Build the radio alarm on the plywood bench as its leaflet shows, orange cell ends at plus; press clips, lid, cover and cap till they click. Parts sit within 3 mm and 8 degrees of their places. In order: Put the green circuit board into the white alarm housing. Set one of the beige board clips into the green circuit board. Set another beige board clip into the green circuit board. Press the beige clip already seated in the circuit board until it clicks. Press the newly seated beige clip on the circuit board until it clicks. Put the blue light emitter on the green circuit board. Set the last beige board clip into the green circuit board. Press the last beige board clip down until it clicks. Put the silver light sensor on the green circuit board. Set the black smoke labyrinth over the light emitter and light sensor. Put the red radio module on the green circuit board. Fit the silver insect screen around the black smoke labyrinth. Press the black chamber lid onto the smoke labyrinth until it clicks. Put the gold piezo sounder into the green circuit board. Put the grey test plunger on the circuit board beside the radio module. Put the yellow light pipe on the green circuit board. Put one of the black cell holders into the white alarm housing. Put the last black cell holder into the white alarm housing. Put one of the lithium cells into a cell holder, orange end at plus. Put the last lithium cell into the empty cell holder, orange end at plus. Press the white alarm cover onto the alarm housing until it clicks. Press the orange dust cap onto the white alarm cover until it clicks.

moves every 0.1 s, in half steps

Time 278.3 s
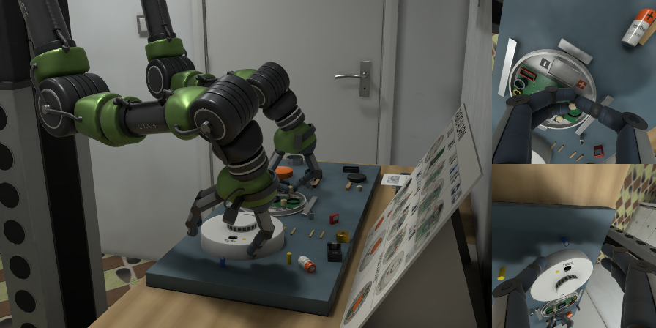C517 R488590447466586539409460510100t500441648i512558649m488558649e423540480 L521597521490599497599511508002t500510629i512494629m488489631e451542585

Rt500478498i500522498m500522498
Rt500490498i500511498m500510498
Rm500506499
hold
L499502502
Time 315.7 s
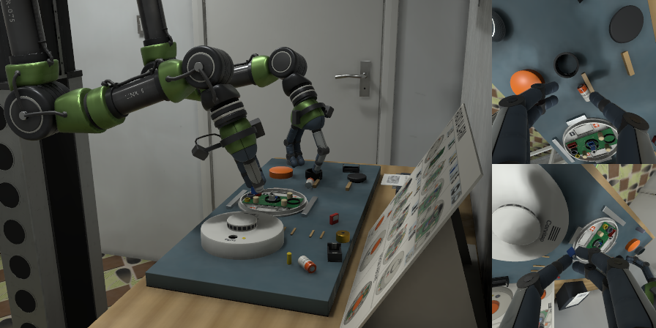C517 R503581490524587543469465588001t500489645i512511647m488504645e401546499 L534591552499600502560502420046t500532646i512469646m488469646e445545599

R545518631500442500500 L536520559
R544524629500444500500 L519512534497492498500
R540530617500448500500 L508506516
R533538597500458500500
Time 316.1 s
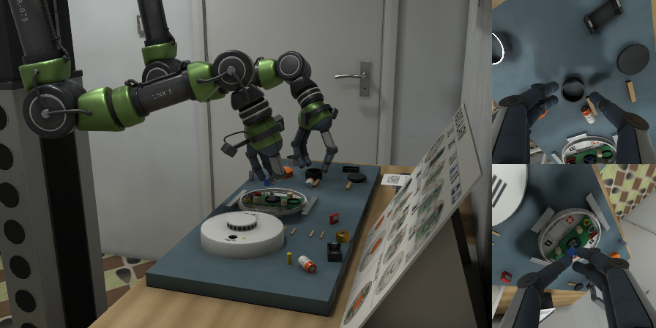C517 R510585510510587548444465575001t500489645i512511647m488504645e409545499 L539594560500600499565500424046t500532646i512469646m488469646e445545600

R523542567500470500500
R511546538
R502538517
R498526506
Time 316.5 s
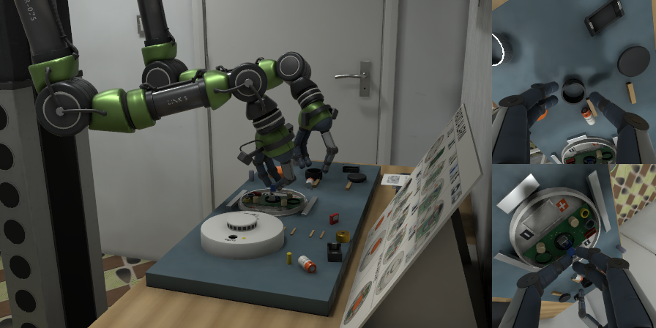C517 R513591518503587549435465567001t500489645i512511647m488504645e413544500 L539594560500600500565500424046t500532646i512469646m488469646e445545600

hold
hold
hold
hold
hold
